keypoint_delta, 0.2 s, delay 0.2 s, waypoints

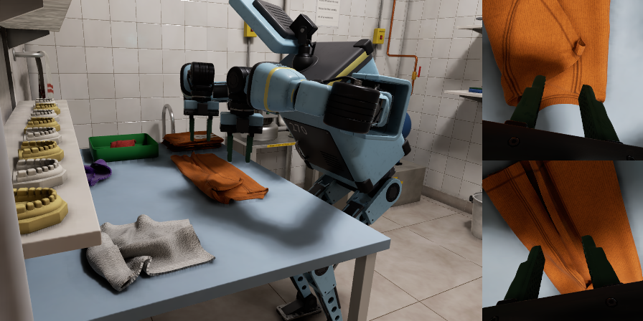R -127 272 1180, -2 99 -12, 98 4 21, 43. L 2 274 962, -4 100 -2, 99 4 10, 39. Base. Camera 1129, 1 28 96, 100 -3 0

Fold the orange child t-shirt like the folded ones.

R541478467496498490508494468 L482480460509498484500501519 B500500500
